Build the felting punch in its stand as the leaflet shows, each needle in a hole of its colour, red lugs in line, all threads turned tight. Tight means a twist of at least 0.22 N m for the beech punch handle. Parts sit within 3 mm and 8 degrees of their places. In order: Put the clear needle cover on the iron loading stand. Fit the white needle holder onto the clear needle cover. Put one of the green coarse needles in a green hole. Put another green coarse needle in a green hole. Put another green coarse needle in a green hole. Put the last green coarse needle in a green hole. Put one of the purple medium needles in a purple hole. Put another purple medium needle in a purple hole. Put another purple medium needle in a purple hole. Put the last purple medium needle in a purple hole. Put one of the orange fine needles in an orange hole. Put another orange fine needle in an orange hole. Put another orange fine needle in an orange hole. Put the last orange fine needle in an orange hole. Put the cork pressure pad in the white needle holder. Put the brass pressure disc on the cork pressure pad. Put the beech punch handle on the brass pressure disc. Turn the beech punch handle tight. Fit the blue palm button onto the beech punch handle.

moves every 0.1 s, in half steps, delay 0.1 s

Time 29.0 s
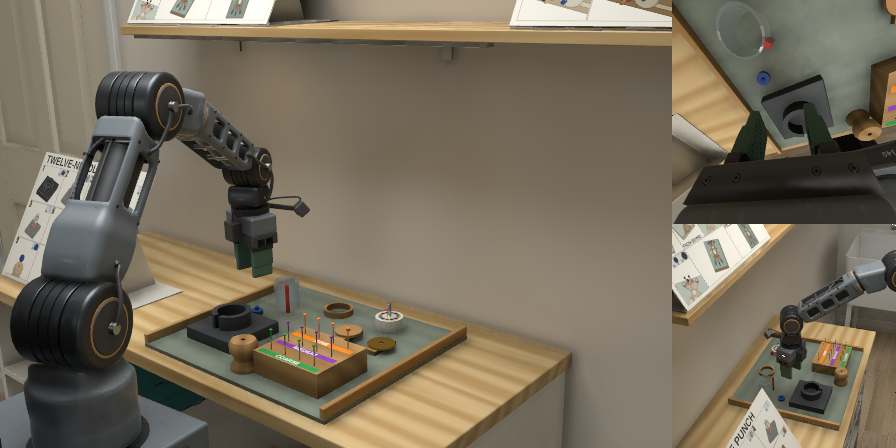C517 R458627604500600500559500419047e432540533

R522506530500476500500
R533510547500464500500
R541512560500454500500
R542516561498448499500
R536516553500452500500
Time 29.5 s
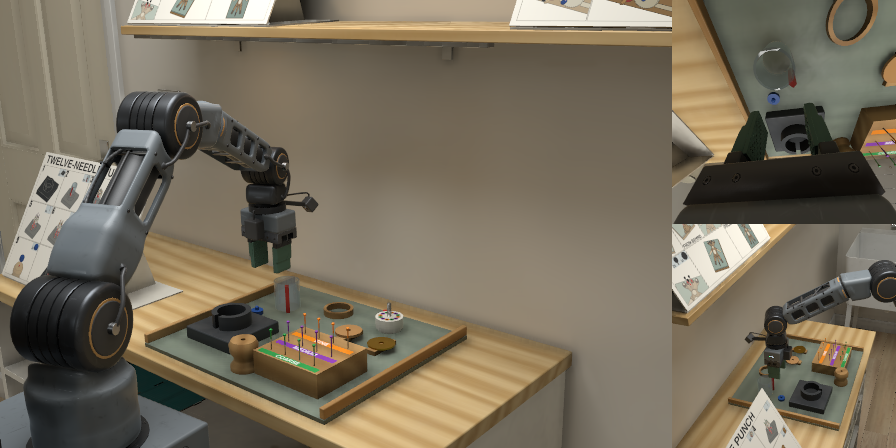C517 R467630617500600499584500445047e437551543

R525520538501464498500
R514522520501480498500
R505514507
R502504501500498500500
hold
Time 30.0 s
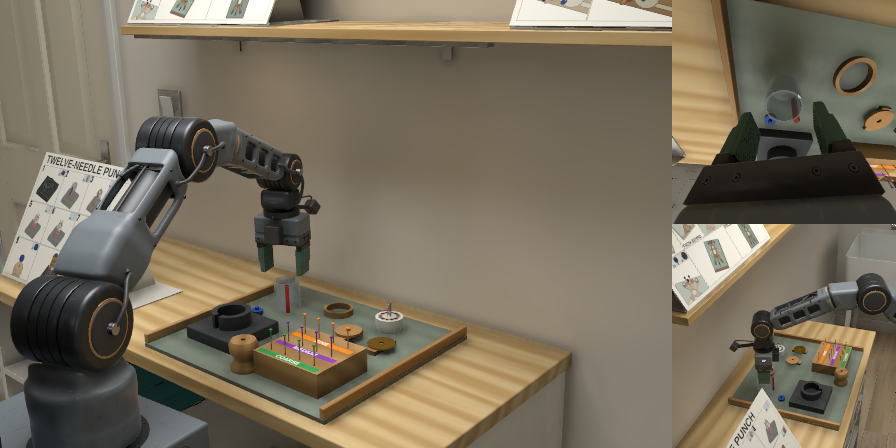C517 R471634622500600500592500462066e440559548

hold
R502520501
R503540503
R502546501
R500538500500500500481
R500522500
